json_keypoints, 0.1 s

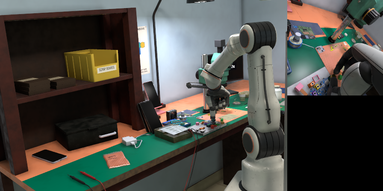R 394 -427 31, -1 -5 -100, 22 -97 5, 3, tips 25 48 155, 26 82 158, 9 63 99, -14 60 88, -31 57 79. Camera -201 1183 560, 52 -83 -22, -86 -51 -8
{"arm": {"points": [395.7, -421.2, 151.2, 391.6, -416.0, 30.8, 396.7, -438.3, 31.9], "thumb": [25.5, 48.4, 155.5], "index": [25.7, 82.1, 157.5], "middle": [9.3, 63.1, 98.9], "ring": [-14.4, 59.6, 87.6], "little": [-31.1, 57.3, 78.9]}}

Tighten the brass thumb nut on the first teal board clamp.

{"arm": {"points": [395.8, -421.2, 151.3, 391.3, -414.2, 30.8, 397.3, -440.3, 32.1], "thumb": [19.4, 46.5, 155.5], "index": [30.1, 84.0, 157.6], "middle": [9.3, 63.1, 98.6], "ring": [-14.5, 59.5, 87.4], "little": [-30.6, 57.3, 78.9]}}
